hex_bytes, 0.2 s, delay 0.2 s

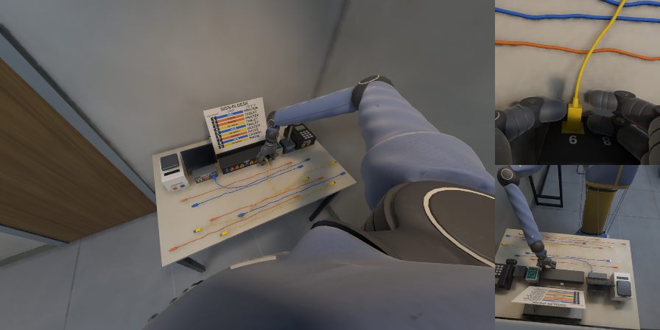R 132 915 735, -4 100 -1, -91 -4 -41, 24, tips 0 -24 158, 15 22 160, -15 23 160. Base. Camera 938, 0 79 61, 100 0 0

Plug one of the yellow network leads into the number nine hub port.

842804745800800800D8C800800800800800800800800800800800800
